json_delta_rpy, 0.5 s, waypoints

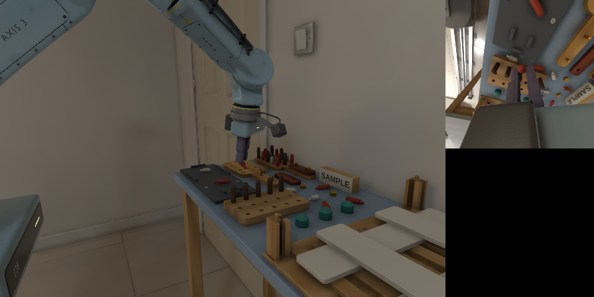R 632 23 105, -8 12 -99, 81 58 0, 10. Base. Camera 342 -554 278, 38 90 -23, 92 -40 -4

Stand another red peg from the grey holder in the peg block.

{"arm": {"position": {"x": 12.7, "y": -76.6, "z": -2.8}, "rotation": {"roll": 25.9, "pitch": 17.5, "yaw": -12.1}, "grip": 0.00}, "base": {"forward": 0.0, "left": -0.1, "turn_left": 0.0}}
